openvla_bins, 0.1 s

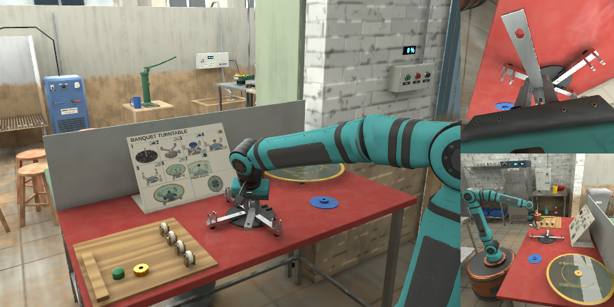R 70 179 1175, 9 76 64, -98 -4 18, 21. Camera 626, -3 -95 -30

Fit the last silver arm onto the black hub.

141 124 144 128 147 135 19
